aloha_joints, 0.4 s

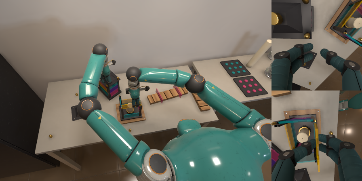R joints 110 -1 -71 48 -81 96 78, 408 188 195, -9 -3 -100, -99 9 9, 0, tips 0 -7 145, 12 8 146, -12 8 146. L joints 94 59 -68 62 -86 100 -131, 572 325 244, 0 0 -100, -91 -42 0, 14, tips 0 16 145, 12 -16 146, -12 -15 146. Torso joints 484. Base. Camera -37 334 953, 56 -19 -80, -28 -96 3
[1.636, 1.033, -1.179, 1.082, -1.502, 1.748, -2.291, 0.11, 0.000, 0.016, 0.145, 0.012, -0.016, 0.146, -0.012, -0.015, 0.146, 1.917, -0.025, -1.233, 0.845, -1.421, 1.679, 1.355, 0.00, 0.000, -0.007, 0.145, 0.012, 0.008, 0.146, -0.012, 0.008, 0.146, 0.484, 0.000, 0.000, 0.000]

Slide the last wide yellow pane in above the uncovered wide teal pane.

[1.635, 1.033, -1.179, 1.082, -1.502, 1.748, -2.291, 0.11, 0.000, 0.016, 0.145, 0.012, -0.015, 0.146, -0.012, -0.015, 0.147, 1.869, 0.039, -1.228, 0.971, -1.436, 1.614, 1.400, 0.00, 0.000, 0.019, 0.129, 0.012, -0.014, 0.134, -0.012, -0.014, 0.133, 0.484, 0.000, 0.000, 0.000]
